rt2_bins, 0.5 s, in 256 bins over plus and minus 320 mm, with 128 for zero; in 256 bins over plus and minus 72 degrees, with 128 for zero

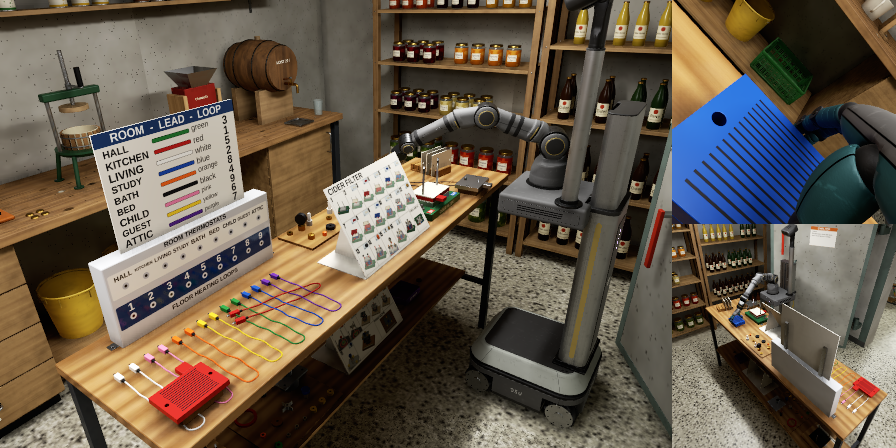R 656 232 45, 1 0 -100, 100 3 1, 81, tips 13 -18 99, 18 97 99, 3 98 100. Base. Camera -411 1893 823, 56 -70 -44, -79 -61 -4

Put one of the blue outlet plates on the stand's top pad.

0 128 128 128 128 128 128 0 128 127 128 128 126 129 128 125 130 128 128 128
